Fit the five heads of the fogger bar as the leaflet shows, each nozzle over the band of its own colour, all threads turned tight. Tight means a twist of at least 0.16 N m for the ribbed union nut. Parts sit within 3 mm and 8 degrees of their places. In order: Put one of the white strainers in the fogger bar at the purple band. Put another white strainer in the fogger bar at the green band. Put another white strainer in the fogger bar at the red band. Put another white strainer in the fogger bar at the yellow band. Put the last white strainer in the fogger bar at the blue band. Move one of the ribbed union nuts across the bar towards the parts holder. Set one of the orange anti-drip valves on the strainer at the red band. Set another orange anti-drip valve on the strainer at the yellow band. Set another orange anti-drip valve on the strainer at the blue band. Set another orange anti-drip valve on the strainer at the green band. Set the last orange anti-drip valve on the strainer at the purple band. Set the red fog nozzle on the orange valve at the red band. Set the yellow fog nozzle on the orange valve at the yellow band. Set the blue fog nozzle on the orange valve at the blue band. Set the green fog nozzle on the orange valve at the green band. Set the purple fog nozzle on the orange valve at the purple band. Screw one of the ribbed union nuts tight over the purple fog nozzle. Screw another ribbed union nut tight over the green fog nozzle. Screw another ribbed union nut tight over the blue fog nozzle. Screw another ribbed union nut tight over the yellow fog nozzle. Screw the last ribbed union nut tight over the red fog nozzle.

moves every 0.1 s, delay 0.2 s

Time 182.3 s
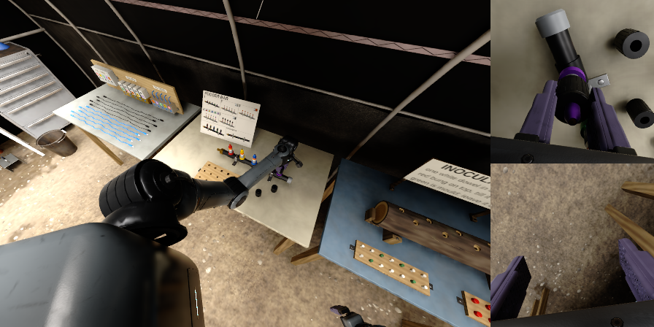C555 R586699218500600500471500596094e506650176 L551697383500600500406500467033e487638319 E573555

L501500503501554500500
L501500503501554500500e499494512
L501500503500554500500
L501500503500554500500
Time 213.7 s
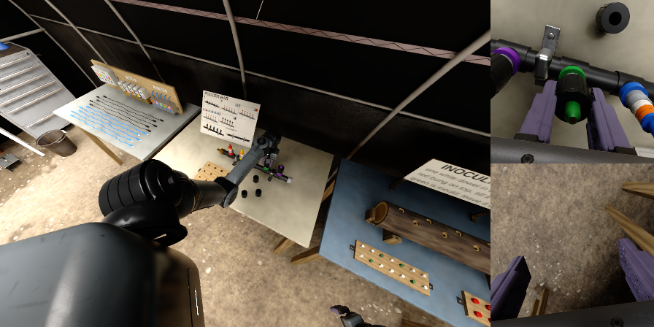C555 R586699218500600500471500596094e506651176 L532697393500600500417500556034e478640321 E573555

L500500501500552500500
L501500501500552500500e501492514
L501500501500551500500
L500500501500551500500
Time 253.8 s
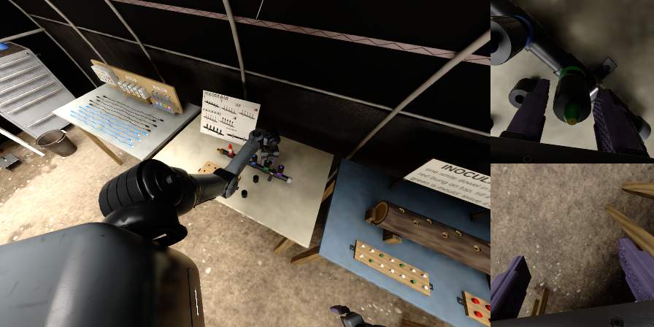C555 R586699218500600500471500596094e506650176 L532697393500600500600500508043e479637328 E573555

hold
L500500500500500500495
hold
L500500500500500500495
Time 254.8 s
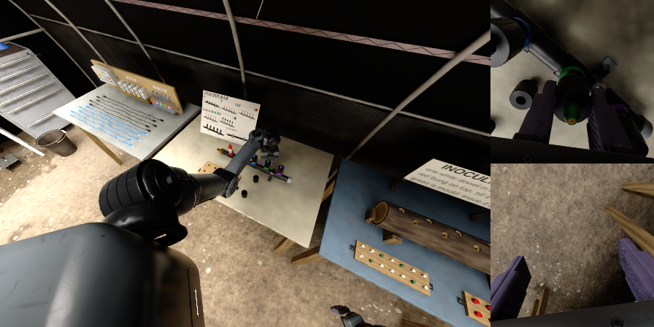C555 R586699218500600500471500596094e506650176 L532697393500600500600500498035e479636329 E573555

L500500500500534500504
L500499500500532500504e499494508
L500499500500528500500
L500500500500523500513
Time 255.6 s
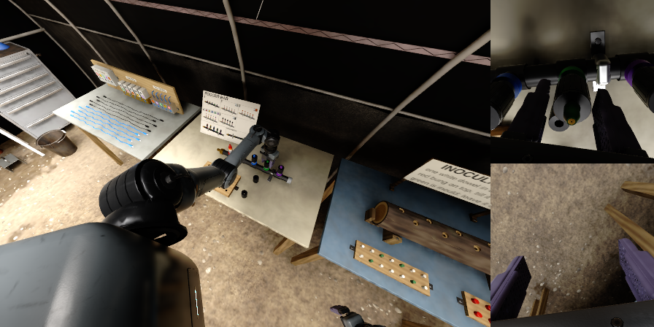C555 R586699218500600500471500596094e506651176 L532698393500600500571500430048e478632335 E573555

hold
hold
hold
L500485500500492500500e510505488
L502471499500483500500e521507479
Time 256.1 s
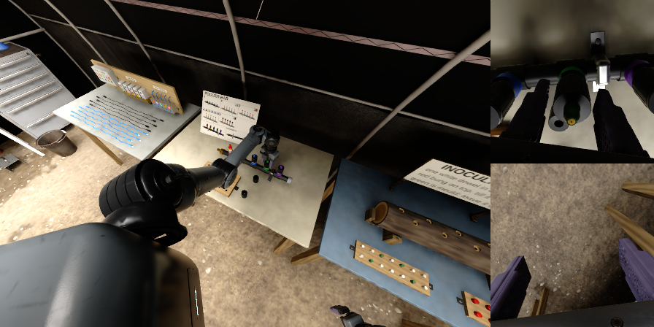C555 R586699218500600500471500596094e506650176 L532698393500600500572500431048e478632335 E573555

L512469493500481500500e527503478
L522472487500481501500
L534479482500481501500
L540490479500481500500
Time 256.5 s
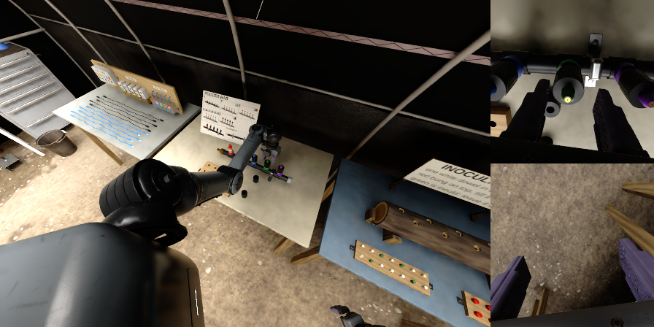C555 R586699218500600500471500596094e506651176 L535686391500600500586500449048e488633326 E573555

L531505483500482500500
L517518490500483500500
L506523496500489500500
L501522499
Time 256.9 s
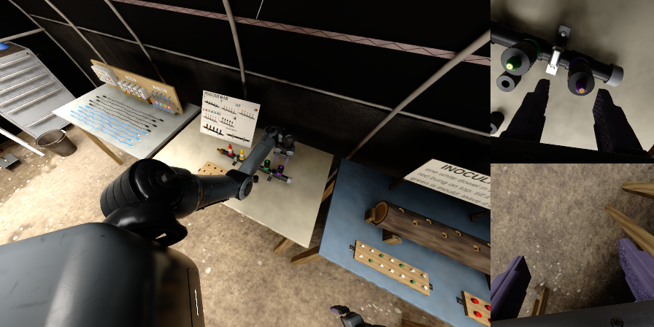C555 R586699218500600500471500596094e506651176 L550685384500600500597500475048e491633325 E573555

L500520500
L500518501
L500513500
L500508500
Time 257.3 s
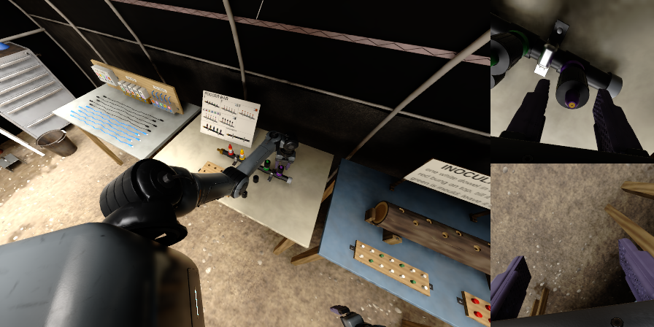C555 R586699218500600500471500596094e506651176 L550694383499600500598501482048e487633328 E573555

L500504500
hold
hold
L500500500500500500495
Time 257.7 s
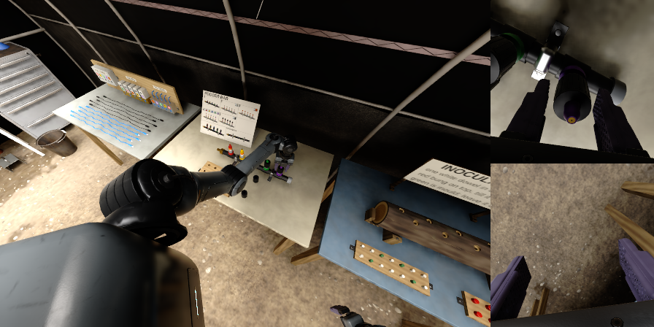C555 R586699218500600500471500596094e506651176 L550697383500600500598500482048e487632329 E573555

hold
hold
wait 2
L500500500500500500495
hold
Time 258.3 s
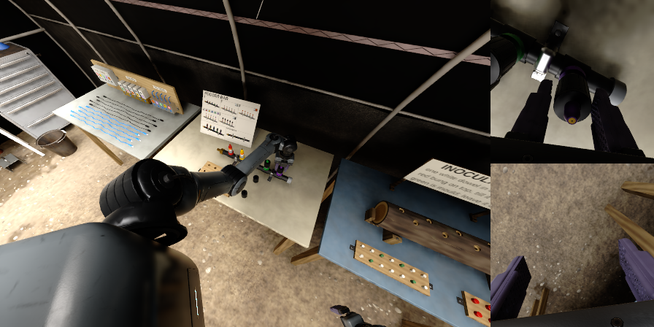C555 R586699218500600500471500596094e506651176 L550697383500600500598500482043e487633329 E573555

L500500500500500500495
hold
L500500500500500500495
hold
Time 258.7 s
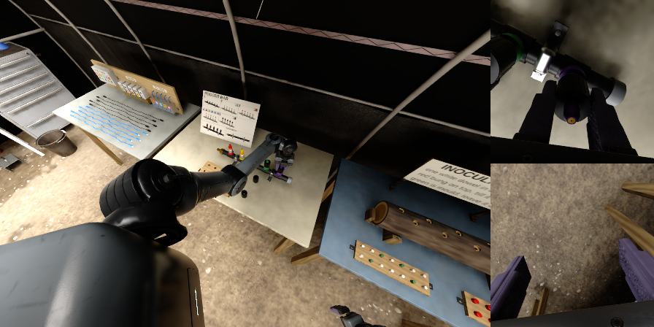C555 R586699218500600500471500596094e506651176 L551697383500600500598500482034e487632329 E573555

L500500500500500500495
L500500500500505500500
L500500500500515500500
L500500500500525500500
L500500500499533500500
L500500500499536500500
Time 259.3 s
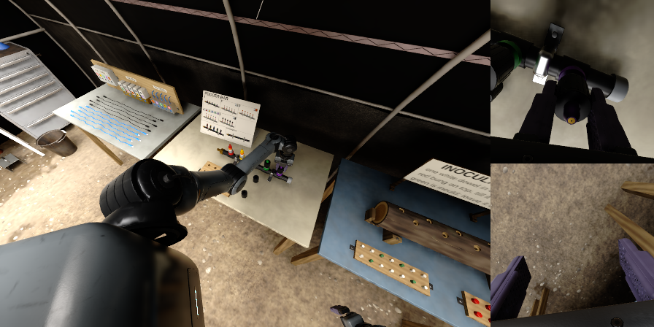C555 R586699218500600500471500596094e506651176 L551697383500600500592500462034e487631331 E573555

L500500500500534500500
L499500499500529500500e500494507
L499500500500525500500
L500500500500518500514
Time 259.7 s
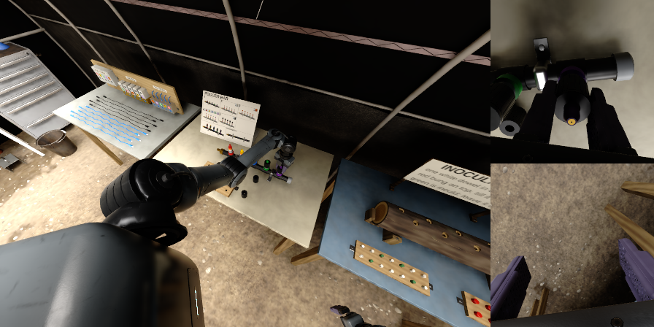C555 R586699218500600500471500596094e506650176 L551697383500600500563500422034e487627335 E573555

L500500500500507500500
hold
L499500500500500500500
hold
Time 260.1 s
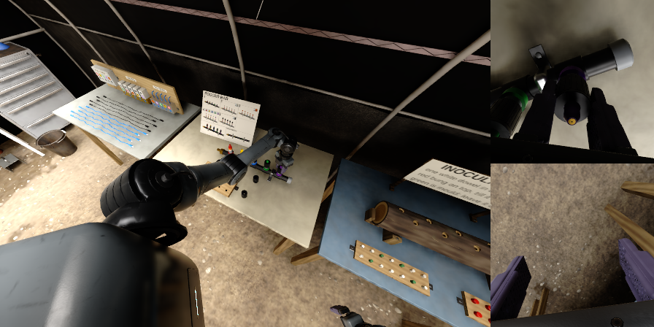C555 R586699218500600500471500596094e506651176 L551697383500600500551500414035e487626337 E573555

hold
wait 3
L501491500500478500500
L500481500500457500500e507511481
L498474499500451500500e511515473
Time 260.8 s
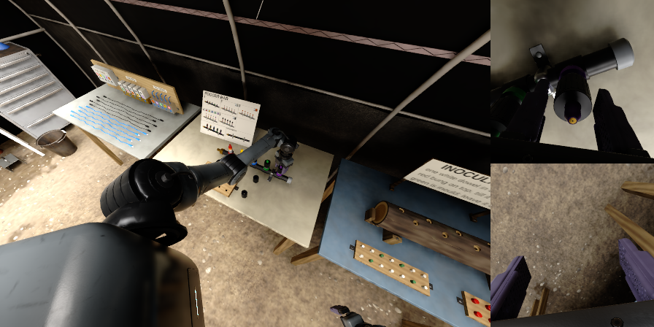C555 R586699218500600500471500596094e506651176 L550697383500600500555500416048e487627336 E573555

L492471498500451501500e513514469
L485471498500451501500
L478476497500451500500
L470487495500450501500
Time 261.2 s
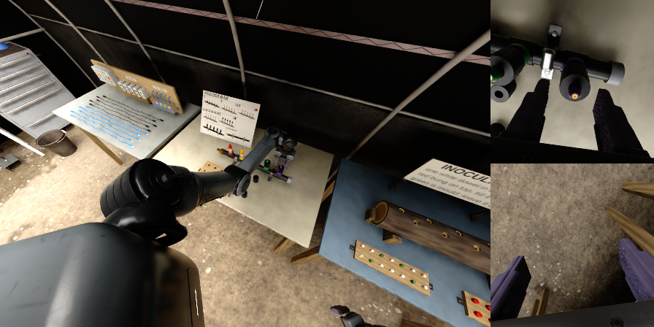C555 R586699218500600500471500596094e506650176 L548685383500600500597500477048e492633322 E573555

L465498494500451501500
L465508495500451501500
L467515495500451500500
L470520496500451500500
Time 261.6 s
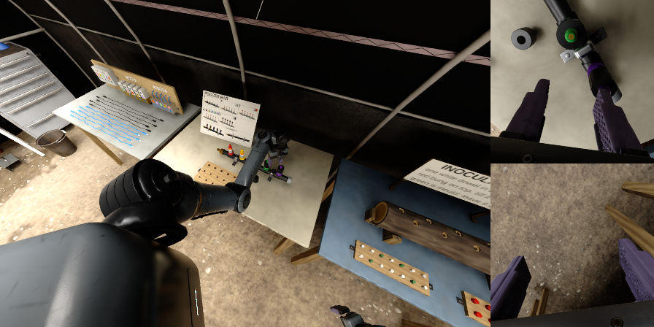C555 R586699218500600500471500596094e506651176 L535681381500600500586500551048e487641310 E573555

L473525496500451501500
L477528497500451501500
L481530497500451500500
L485532498500451500500
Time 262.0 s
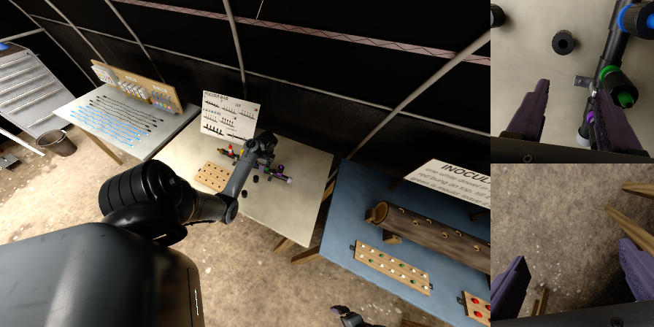C555 R586699218500600500471500596094e506650176 L522691379500600500527500596048e474647305 E573555

L490531498500451500500
L494525499501451500500
L498519500501455500500
L500510500500472500500
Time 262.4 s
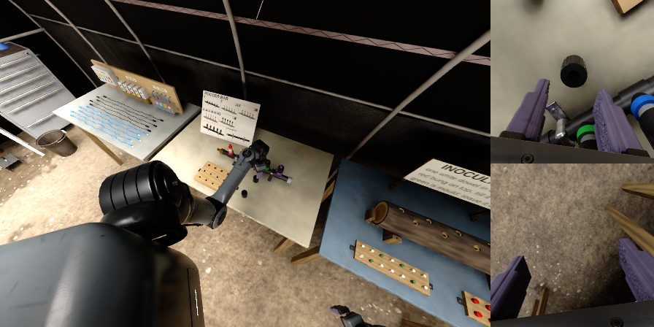C555 R586699218500600500471500596094e506650176 L516704378500600499453501588048e466650303 E573555

hold
hold
hold
L500505500
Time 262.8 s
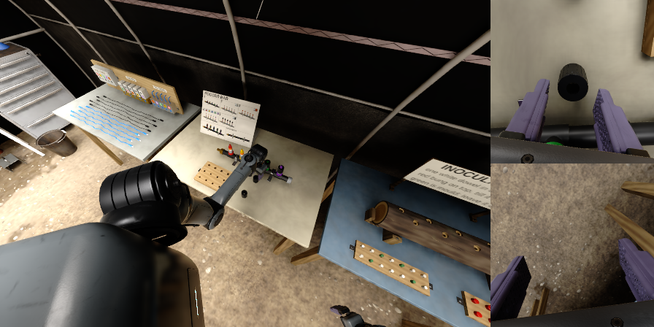C555 R586699218500600500471500596094e506651176 L516708378500600500426500567048e465650303 E573555

L499512500
L499517500
L500519500
L500515501
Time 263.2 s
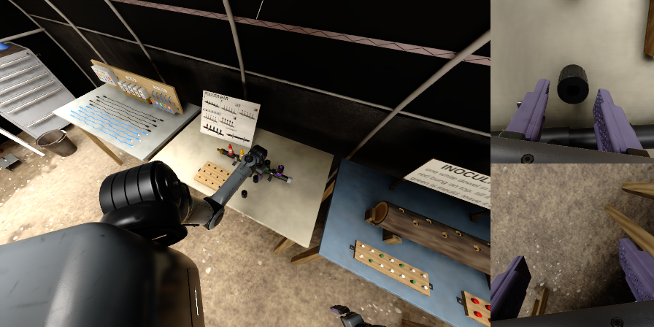C555 R586699218500600500471500596094e506651176 L515711378500600499426500567048e465650303 E573555

L500510501501500500495
L500505500
L500502499
hold
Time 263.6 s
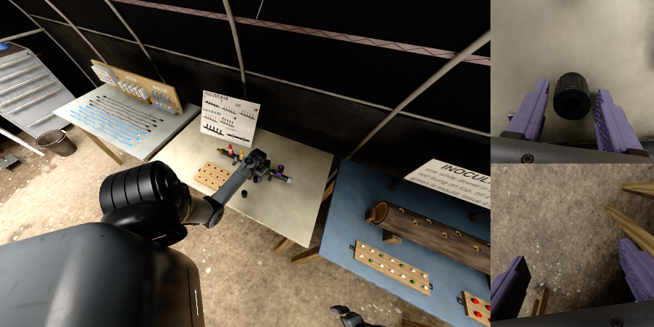C555 R586699218500600500471500596094e506651176 L515717378500600500426500567048e465650304 E573555

hold
L500500500500500500495
hold
L500500500500500500495
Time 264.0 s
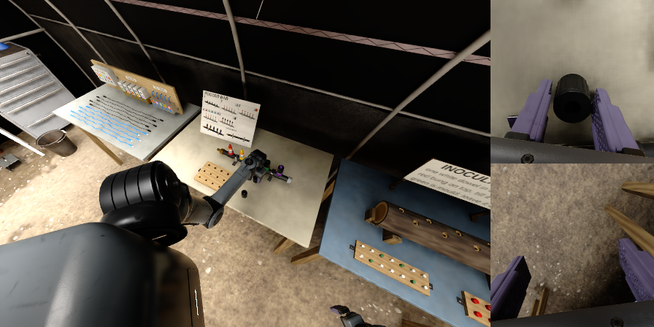C555 R586699218500600500471500596094e506651176 L515718378500600500426500567038e465650304 E573555

hold
L500500500500500500495
hold
L500500500500500500495
L500498500500497500500
L500491500500479500500
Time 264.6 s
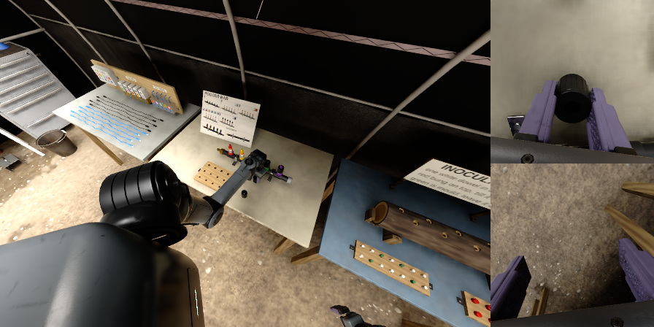C555 R586699218500600500471500596094e506651176 L515718378500600500426500567034e465650304 E573555

L500482500500460500500
L500473501500452500500
L499468502500451500500
L499465503500451500500
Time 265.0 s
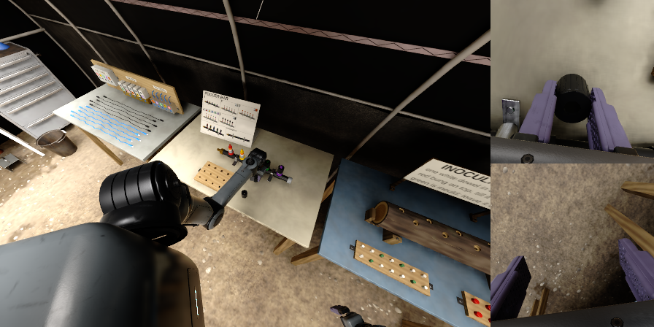C555 R586699218500600500471500596094e506650176 L515712378500600500405500532034e465650303 E573555

L498463503500451500500
L497463505499451500500
L496464507499451500500
L495464509500451500500
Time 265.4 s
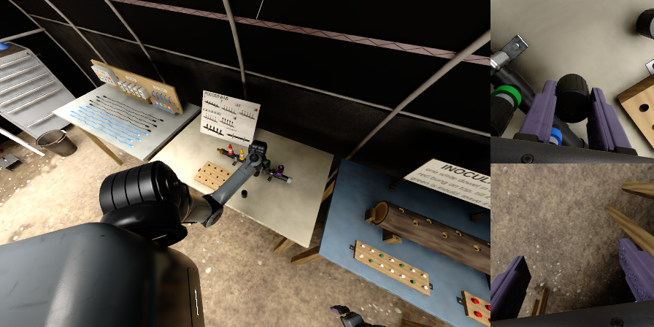C555 R586699218500600500471500596094e506651176 L515696379500600501410500457034e463649308 E573555

L493466511500452500500
L492470513499454500500
L491474515499457500500e498493516
L489477519500458501500e507499501
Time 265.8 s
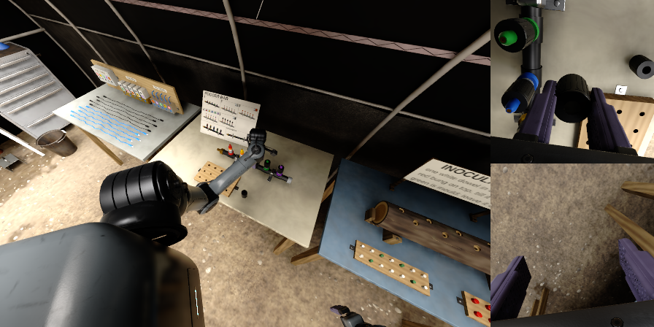C555 R586699218500600500471500596094e506651176 L512680384500600500463500407034e457645321 E573555

L486480522500455501500e515501496
L484485526501452500500e513497503
L482492530501451500500e503492514
L481499532501451500500
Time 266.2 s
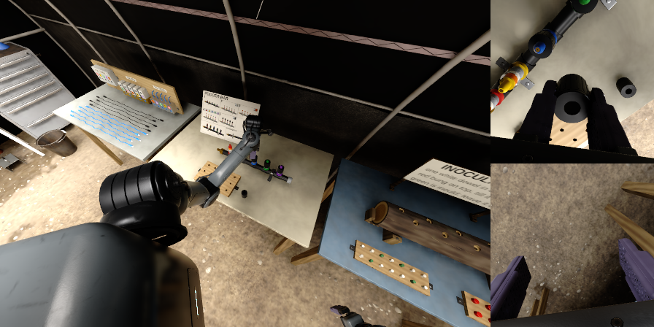C555 R586699218500600500471500596094e506650176 L507670392500600499530499405034e462644322 E573555

L481507531500451500500
L483514527500451500500
L486520523501451500500
L490521517501451501500e504490514
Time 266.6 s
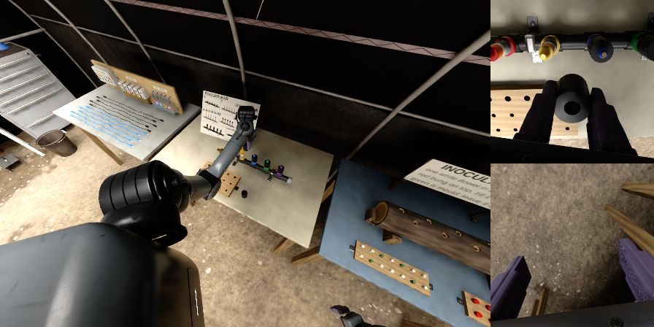C555 R586699218500600500471500596094e506651176 L498672406500600499588499452034e462639330 E573555

L494518510500451501500e506487518
L497512505500463500500e506488515
L499505502500483500500
L500501500500496501500
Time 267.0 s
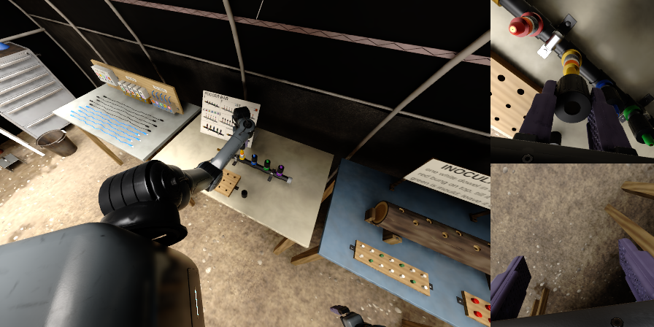C555 R586699218500600500471500596094e506651176 L494680413500600500597500523034e464634337 E573555

L500500499
hold
L500506500
L500517500500500499500
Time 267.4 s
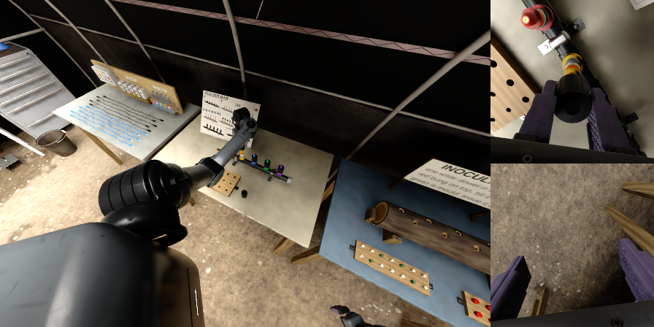C555 R586699218500600500471500596094e506651176 L494681413499600500595501532034e464633338 E573555

L501522499e518500495
L501518499
L500515501
L499516501e515498497
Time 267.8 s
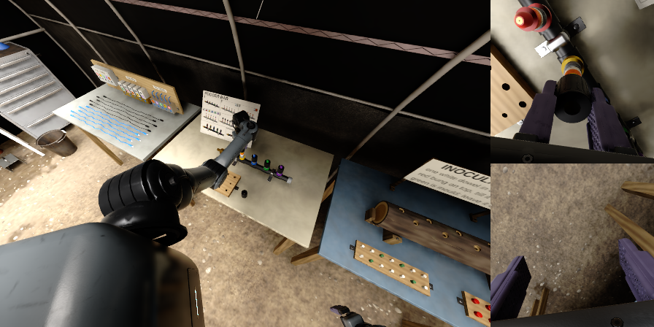C555 R586699218500600500471500596094e506650176 L494688412501600499595500532034e470634336 E573555

L500516500e515497497
L500513500e511499497
L500508500
L500504500
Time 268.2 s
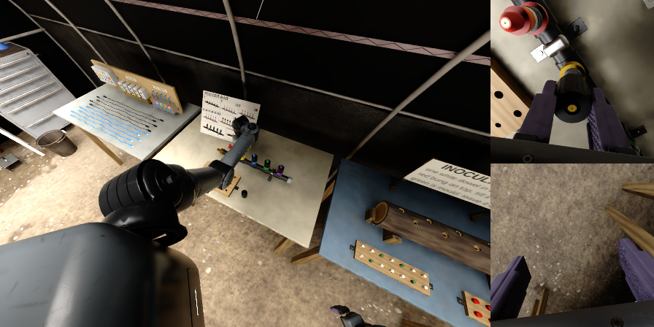C555 R586699218500600500471500596094e506650176 L494695413500600499595500532034e476633334 E573555

hold
hold
L500501500500516500500e500501498
L500501500500532500504
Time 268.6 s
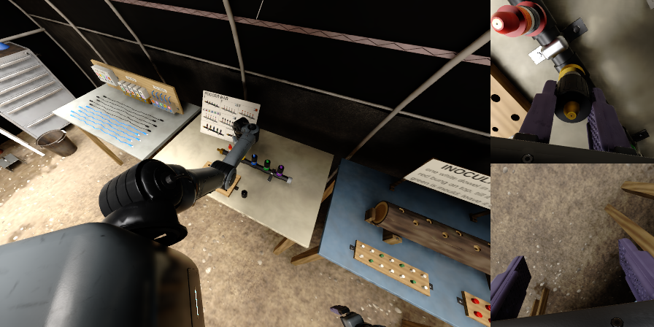C555 R586699218500600500471500596094e506651176 L494696413500600500595500532034e477633334 E573555

L500501500500543500500
L500501500501551500500
L499501500500554500500
L499501500500555500500
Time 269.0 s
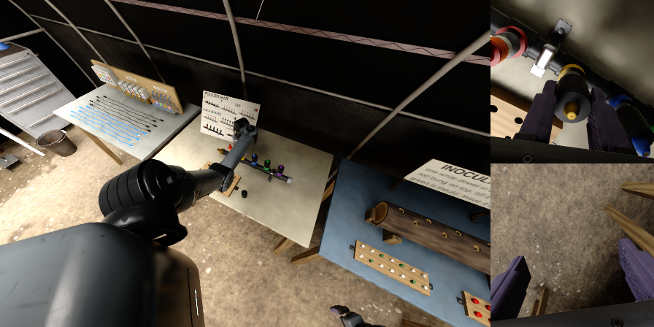C555 R586699218500600500471500596094e506651176 L494696413500600500596500471034e473636332 E573555

L500501500500555500500
L500501500500555500500
L499501500500555500500
L499501500500555501500
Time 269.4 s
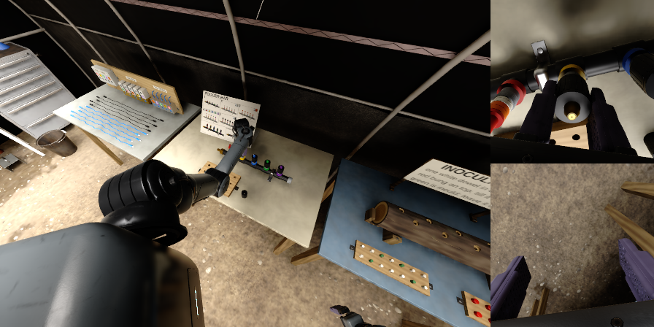C555 R586699218500600500471500596094e506650176 L494696413500600500543500410034e469639328 E573555

L499501500501555501500
L499501500500555500500
L499501500500555500500
L499501500500555500500
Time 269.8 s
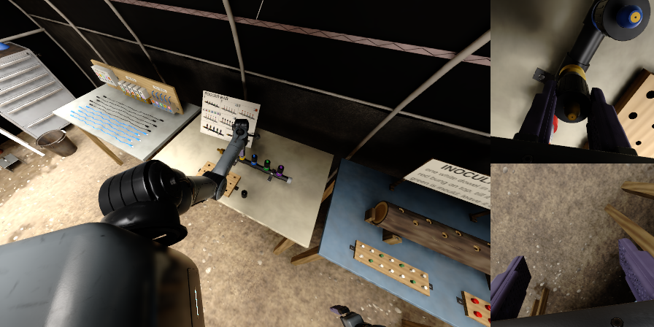C555 R586699218500600500471500596094e506651176 L494696413500600500461500408034e467640327 E573555

L499501500500555500500
L499501500501555500500
L499501500501555500500
L499501500500555500500
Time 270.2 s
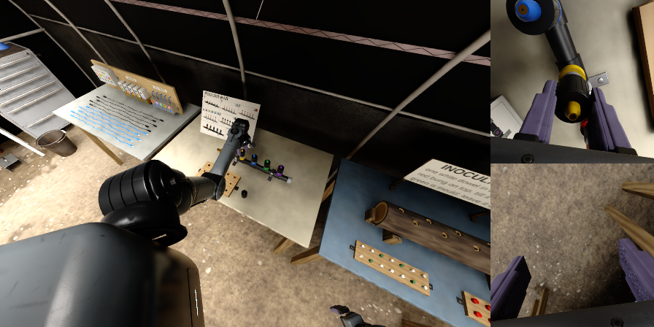C555 R586699218500600500471500596094e506651176 L494696413500600500406500467034e466641327 E573555

L500501500500554500500
L500501500500555500500e497495510
L500501500500555500500
L500501500501555500500
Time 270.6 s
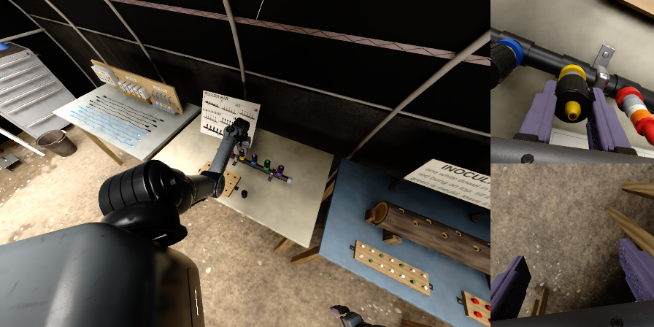C555 R586699218500600500471500596094e506651176 L494696413500600500412500547034e466639329 E573555

L500501500501555500500
L500501500500555500500
L500501500500555501500
L500501500501555500500
